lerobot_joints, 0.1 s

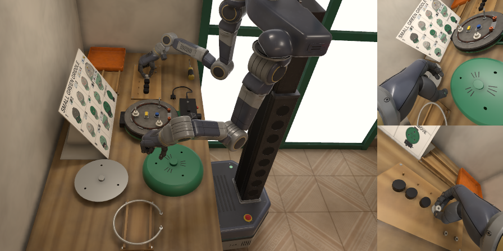R joints 39 5 0 91 21 -65 -36, 433 -395 28, 0 0 -100, 99 -11 0, 9, tips 15 32 125, 24 57 126, 6 56 125, -10 43 56, -22 42 51. L joints 26 22 1 99 36 -105 -58, 456 275 162, 0 0 -100, -71 71 0, 35, tips 15 -22 124, 24 -72 125, 6 -71 125, -10 -40 66, -21 -39 59. Torso joints 665. Base. Camera 548 1085 1092, -18 -70 -69, -98 17 8
{"right_j1.pos": 38.6, "right_j2.pos": 5.0, "right_j3.pos": -0.4, "right_j4.pos": 91.1, "right_j5.pos": 20.6, "right_j6.pos": -65.0, "right_j7.pos": -35.6, "right_grip.pos": 9, "right_thumb_x.pos": 15.1, "right_thumb_y.pos": 32.3, "right_thumb_z.pos": 124.6, "right_index_x.pos": 23.6, "right_index_y.pos": 57.2, "right_index_z.pos": 125.5, "right_middle_x.pos": 5.7, "right_middle_y.pos": 55.6, "right_middle_z.pos": 125.2, "right_ring_x.pos": -10.0, "right_ring_y.pos": 42.6, "right_ring_z.pos": 55.7, "right_little_x.pos": -21.7, "right_little_y.pos": 41.7, "right_little_z.pos": 51.3, "left_j1.pos": 26.0, "left_j2.pos": 21.9, "left_j3.pos": 1.5, "left_j4.pos": 98.9, "left_j5.pos": 35.9, "left_j6.pos": -104.6, "left_j7.pos": -57.9, "left_grip.pos": 36, "left_thumb_x.pos": 14.9, "left_thumb_y.pos": -21.9, "left_thumb_z.pos": 124.2, "left_index_x.pos": 23.5, "left_index_y.pos": -71.7, "left_index_z.pos": 125.2, "left_middle_x.pos": 5.8, "left_middle_y.pos": -71.4, "left_middle_z.pos": 125.3, "left_ring_x.pos": -9.6, "left_ring_y.pos": -40.4, "left_ring_z.pos": 65.5, "left_little_x.pos": -21.4, "left_little_y.pos": -38.9, "left_little_z.pos": 59.3, "t1.pos": 664.7, "forward.pos": 0.0, "left.pos": 0.0, "turn_left.pos": 0.0}

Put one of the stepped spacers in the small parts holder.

{"right_j1.pos": 38.6, "right_j2.pos": 4.9, "right_j3.pos": -0.4, "right_j4.pos": 91.0, "right_j5.pos": 20.6, "right_j6.pos": -64.9, "right_j7.pos": -35.7, "right_grip.pos": 8, "right_thumb_x.pos": 15.1, "right_thumb_y.pos": 32.3, "right_thumb_z.pos": 124.4, "right_index_x.pos": 23.7, "right_index_y.pos": 58.3, "right_index_z.pos": 126.0, "right_middle_x.pos": 5.7, "right_middle_y.pos": 56.2, "right_middle_z.pos": 125.2, "right_ring_x.pos": -10.2, "right_ring_y.pos": 42.9, "right_ring_z.pos": 55.3, "right_little_x.pos": -21.2, "right_little_y.pos": 41.1, "right_little_z.pos": 51.7, "left_j1.pos": 25.9, "left_j2.pos": 22.0, "left_j3.pos": 1.5, "left_j4.pos": 98.8, "left_j5.pos": 35.9, "left_j6.pos": -104.6, "left_j7.pos": -57.9, "left_grip.pos": 36, "left_thumb_x.pos": 14.7, "left_thumb_y.pos": -21.3, "left_thumb_z.pos": 124.2, "left_index_x.pos": 23.6, "left_index_y.pos": -71.7, "left_index_z.pos": 125.3, "left_middle_x.pos": 5.8, "left_middle_y.pos": -71.4, "left_middle_z.pos": 125.2, "left_ring_x.pos": -9.7, "left_ring_y.pos": -40.2, "left_ring_z.pos": 65.7, "left_little_x.pos": -20.9, "left_little_y.pos": -39.0, "left_little_z.pos": 59.1, "t1.pos": 664.7, "forward.pos": 0.1, "left.pos": -0.1, "turn_left.pos": 0.0}
